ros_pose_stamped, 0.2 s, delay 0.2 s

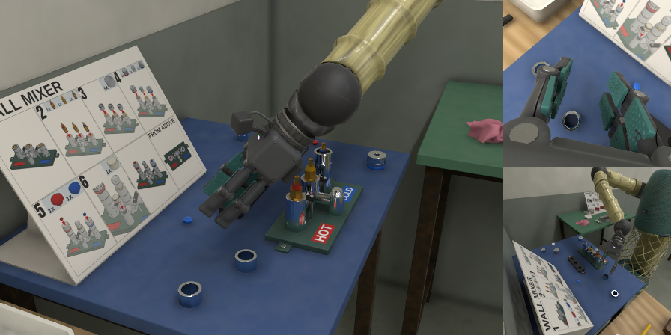R 792 322 973, 56 39 -73, 58 -82 0, 47. Camera 335 876 1390, 52 -73 -45, -82 -58 -1
pose: {position: {x: 0.7919, y: 0.3217, z: 0.9731}, orientation: {x: -0.887, y: -0.281, z: -0.350, w: 0.110}}
gripper: {position: 0.0472}

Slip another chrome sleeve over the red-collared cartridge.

pose: {position: {x: 0.7934, y: 0.4060, z: 0.9254}, orientation: {x: -0.874, y: -0.320, z: -0.344, w: 0.126}}
